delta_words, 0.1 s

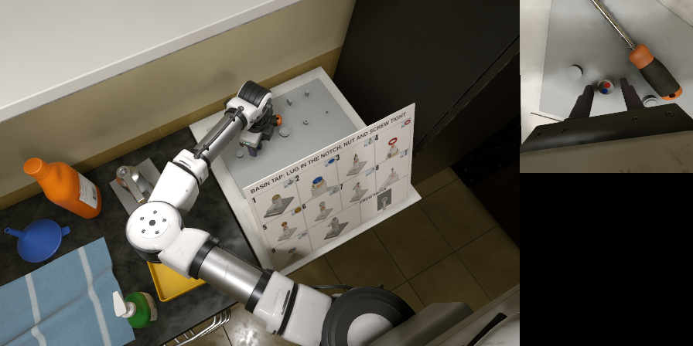R -17 846 440, 1 100 0, 40 0 92, 48. Base. Camera 871, -1 92 38, 100 1 0

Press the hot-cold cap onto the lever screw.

R right 0 close 40 B500500500
